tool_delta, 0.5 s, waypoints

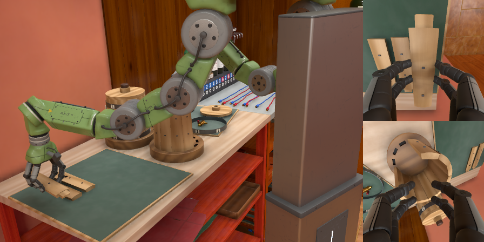R -19 370 1402, -44 90 3, -70 -32 -64, 31, tips 19 -24 146, 18 24 146, -18 24 147, -18 -23 147. L -469 562 1024, -6 100 6, -60 1 -80, 40, tips 19 27 146, 18 -29 146, -18 -28 146, -18 27 146. Base. Camera 643, -2 34 94, 100 5 0

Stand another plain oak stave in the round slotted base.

R522621491491545602501t500500500i500501500m500500500r500499500 L547422398494459585486t500474490i500537484m500536484r500464484 B500501500
